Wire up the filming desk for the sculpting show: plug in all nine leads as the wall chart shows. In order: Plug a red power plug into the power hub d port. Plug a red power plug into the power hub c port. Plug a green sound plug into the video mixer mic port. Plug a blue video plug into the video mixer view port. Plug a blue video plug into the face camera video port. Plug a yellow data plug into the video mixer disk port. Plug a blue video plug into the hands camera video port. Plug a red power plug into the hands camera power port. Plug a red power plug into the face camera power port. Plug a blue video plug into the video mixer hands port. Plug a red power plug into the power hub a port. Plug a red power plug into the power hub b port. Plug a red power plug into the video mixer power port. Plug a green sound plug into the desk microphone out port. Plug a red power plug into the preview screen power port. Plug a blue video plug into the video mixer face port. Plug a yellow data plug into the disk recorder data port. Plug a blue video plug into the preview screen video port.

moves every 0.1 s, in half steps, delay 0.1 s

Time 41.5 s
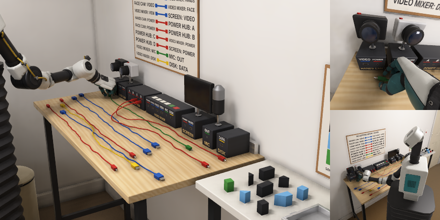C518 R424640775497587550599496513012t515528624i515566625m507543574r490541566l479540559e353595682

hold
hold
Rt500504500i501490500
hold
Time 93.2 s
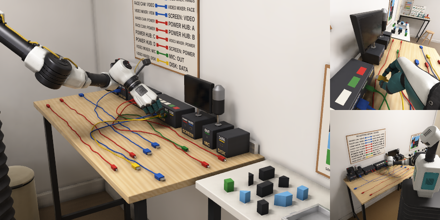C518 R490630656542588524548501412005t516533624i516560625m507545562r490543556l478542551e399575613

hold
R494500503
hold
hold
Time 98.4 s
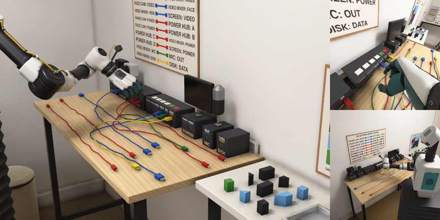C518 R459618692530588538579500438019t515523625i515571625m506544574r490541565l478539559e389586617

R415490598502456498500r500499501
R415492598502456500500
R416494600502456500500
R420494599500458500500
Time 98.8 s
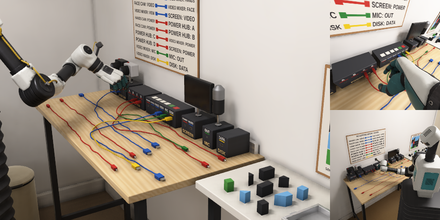C518 R443616711518587546593500463019t515523625i515571625m506544574r490540566l479539559e380593625

R420496599500458500500
R420498599502456500500
R420502599502458500500
R420504601502458500500
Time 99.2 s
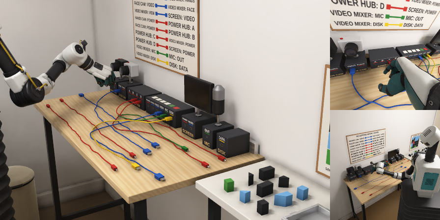C518 R426616732503587549600500494019t515523625i515571625m506544574r490540566l479539559e367599639

R420506599502456500500
R420508599502456500500
R422512599502458500500
R423518596502458500500
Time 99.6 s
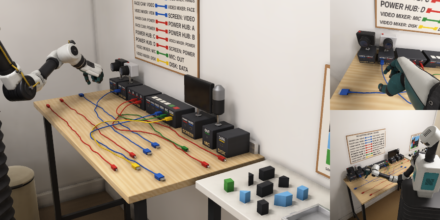C518 R406619757486587548596499529019t515523625i515571625m506544574r490540566l479539559e353598657

R430528589500462500500
R440534577500468500500
R456540552502482502500
R473542529502494502500
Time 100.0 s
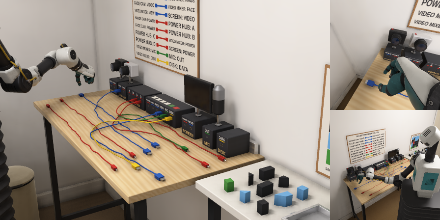C518 R394625772476587543587499550019t515523625i515571625m506544574r490540566l479539559e349594666

R488528510
hold
hold
hold
hold
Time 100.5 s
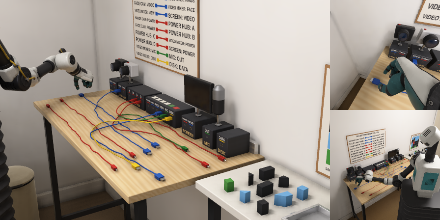C518 R391630775475586544586499550019t515523625i515571625m506544574r490540566l479539559e347593669

hold
hold
hold
R499498496
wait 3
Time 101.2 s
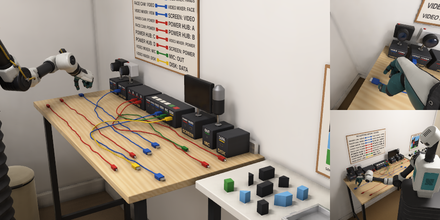C518 R392631775475587544587499550019t515523625i515571625m506544574r490540566l479539559e347593668

R490514512500502500500
R482532523498502500500
R482540523
R488536514500502500500
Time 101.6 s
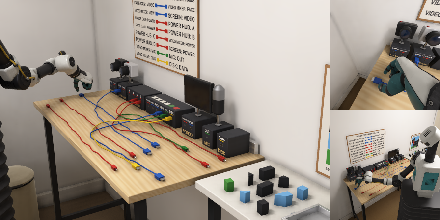C518 R390634777475587543587500549019t515523625i515571625m506544574r490540566l479539559e346591671

R493524505
R496510501
R498502498
R498498498
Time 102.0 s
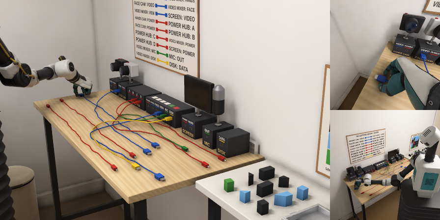C518 R389641779476587543587500549019t515523625i515571625m506544574r490540566l479539559e346590673

hold
hold
Rt500506500i500490501
hold
Rt500506500i500495500
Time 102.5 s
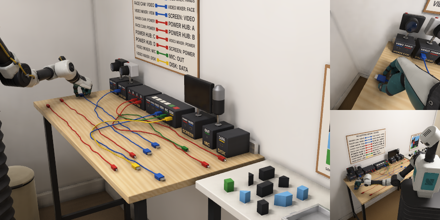C518 R389641779476587543587500549012t515527625i515564626m506544574r490540566l479539559e346590673

Rt499505499i500497499
Rt500503499i501495499
Rt500506498i501491498m500500498r500500499l500500499
Rm500500497r500500497l500500497
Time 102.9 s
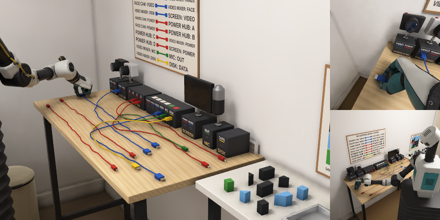C518 R389641779476587543587500549008t515530624i516561626m506544575r490540566l479539559e346590673

Rm500500497
R499484496500502498500t500507498m500500497r500500497l501500497
R501464492500506498500m500500497r500500497
R502450486500516500500m500500497l500500498
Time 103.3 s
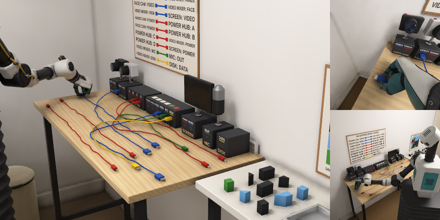C518 R389639779477587543588500548008t515529624i516560625m506544571r490540562l479539556e346590673

R506448477500532500500
R511450468500546500500i501493498m500500497r500501498l500501498
R512458463500552500500t501509498i501492497m500500497r500501498
R513466459500554500500t501510498i502490497m500500497r500501498l500501498
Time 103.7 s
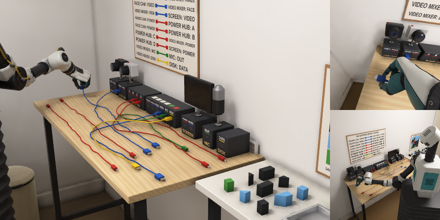C518 R392628773491587549598500519008t515530624i516560625m507544567r490541559l479540553e340592670

R515474459500554500500t501512497i502489496m500500497r500501498l500501498
R517478458498554500500t501513496i502488496
R519482456498554498500t502514496i502486495m500501498r499501498l500501499
R517484457500552498500
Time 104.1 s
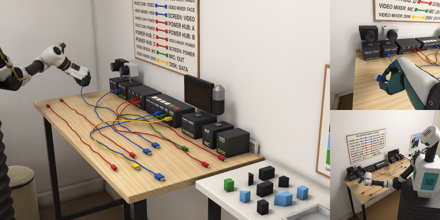C518 R397624764510587548598500480007t515530624i516560625m507545563r490542557l478542551e338592671

R517486458500550500500r500501499
R516488463498546500500t501514496
R514492465498540500500
R510492476500526500500t501512497i502488497
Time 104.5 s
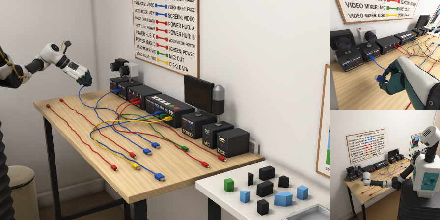C518 R401622755525587542586500448008t516530624i516560625m507545563r490543556l478542551e338590674

R504494487500512498500t501510497i502490497
Rt500506499i501494499
Rm500499501r499500501
Rt500506499i500493498l501499501
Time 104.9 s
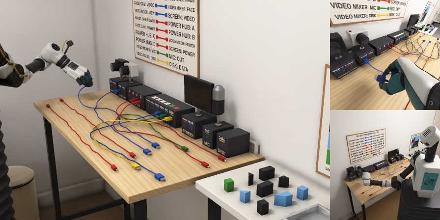C518 R402622754528587541583500444008t516530624i516561626m507545563r490543556l478542551e339590674

Rt500505499i500494498m500499502r500500501
Rt501504499m500500502r500500502l501499502
R496498501i501496499m500500503r500499502
Rr500499502
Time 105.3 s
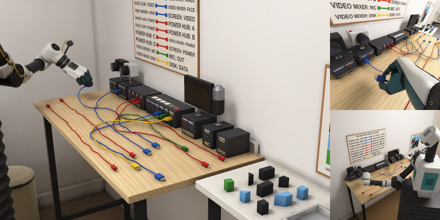C518 R402622754528587541583500444008t516529625i515560626m507544565r490542558l479541553e339589675

Rt500505499l500500501
Ri501495498
hold
hold
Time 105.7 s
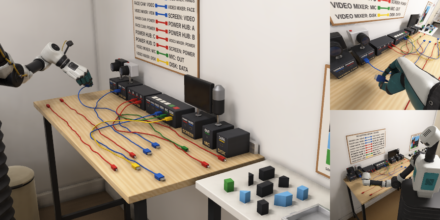C518 R402622754528587541583500444008t516529625i516560625m507544567r490541560l478541554e338589675

Rt500506498i500494498 B505499505
Rt500507498m500500499r500500499 B514497514
Rl500500499 B523495523
B530493531
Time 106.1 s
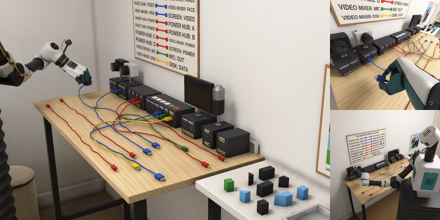C518 R399621762526587542585500447008t516529624i516560625m507544566r490541559l478541554e340589682

Rr500501499 B536492537
B540492540
B541492542
B540492541
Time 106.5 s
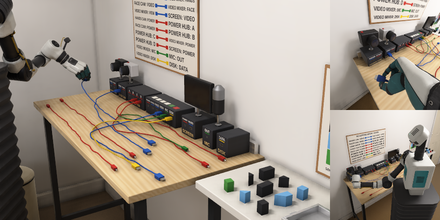C518 R393622787522587544590500456008t515529624i516560625m507544566r490542558l478541553e341589697

B535493536
B530494530
B521495522
B512497512
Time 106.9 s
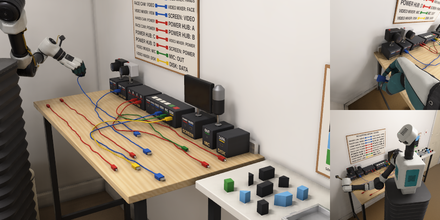C518 R382622812517587546594499466008t515529624i516560625m507544566r490542558l478541553e340590719

hold
hold
hold
hold
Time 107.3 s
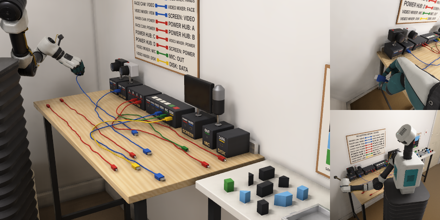C518 R381622813517587547594500467008t515529624i516560625m507544566r490542558l478541553e340590719

hold
hold
Rt502506499m500500499
hold
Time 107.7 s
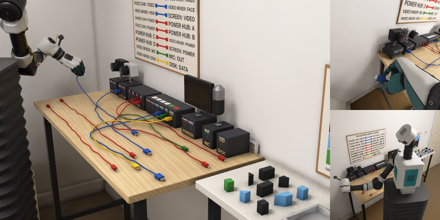C518 R382622813517587546594500467008t515529624i516560625m507544566r490542558l478541553e341589720

hold
hold
R508494488500516500500
R520494476500532500500
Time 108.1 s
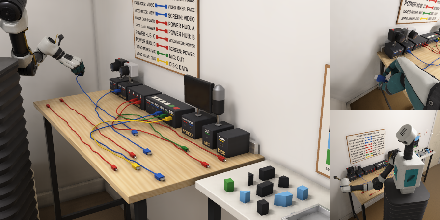C518 R382622813517587546594500466008t516529624i516560625m507544565r490542558l478541553e341589720

R532494464500544500500
R541494456500554500500
R548496451500558500500t501507498i501493498
R552500448500558500500t500509498i501491498m500500499r500500499l501501499
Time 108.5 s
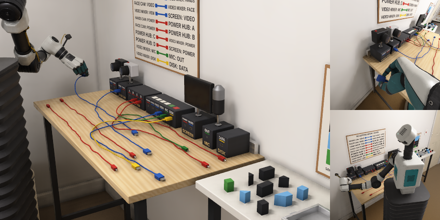C518 R392622804533587536574500432008t516529624i516560625m507544565r490542558l478541553e345586725

R565506440498554500500t500507498i501493498
R575514438498542500500t500508498i501491498r500501498
R579524442500526500500t500507499i501493498m500501499l500500499
R571534455t500506499i501494498
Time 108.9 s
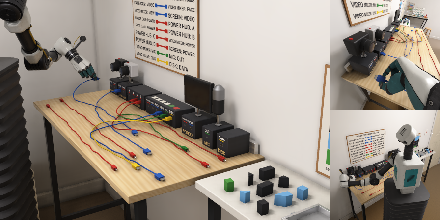C518 R405625792542587524550500414008t516529624i516560626m507544564r490543557l479542552e353585726

R554536474r500499501
R535532492i501495498m500499501l500500501
R516518501i501494498m500499502
R504504501500500502500
